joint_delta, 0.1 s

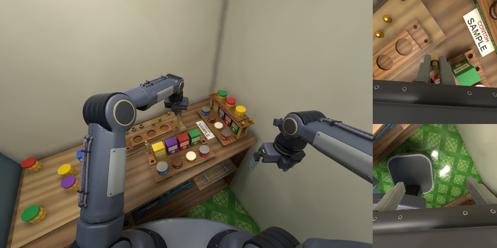R joints -22 -7 -23 120 -25 68 8, 310 -289 232, 0 0 -100, 0 -100 0, 110. L joints -19 53 -2 60 -23 60 17, 648 51 181, 26 -4 -97, -17 -99 0, 14. Torso joints 533. Base. Head 1 46. Camera 53 0 727, 69 1 -73, 1 -100 0

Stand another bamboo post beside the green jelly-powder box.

L445529496477500515552486 B500500500
